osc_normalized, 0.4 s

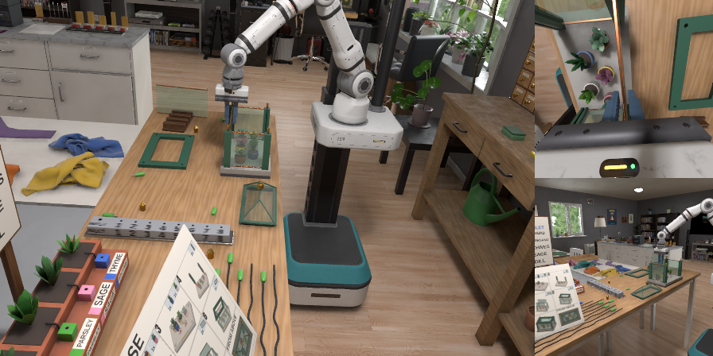R 302 -478 145, 0 0 -100, -1 -100 0, 15. Base. Camera 1712 -427 733, -86 6 -50, 2 100 8

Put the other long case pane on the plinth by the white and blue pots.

[-0.111, -0.065, 0.335, -0.001, 0.000, -0.163, 0.68, 0.000, 0.000, 0.000]
